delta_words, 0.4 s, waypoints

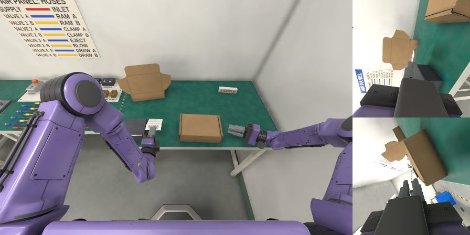R 282 591 388, -90 14 41, 1 95 -31, 14. L -115 564 363, 3 20 98, -1 98 -20, 0. Base. Head 0 52. Camera 699, 0 79 62, 100 0 0

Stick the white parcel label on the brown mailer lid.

R left 2 up 4 away 6 ccw 2 tipright 3 close 14 L right 122 up 2 away 17 cw 1 close 1 E500499
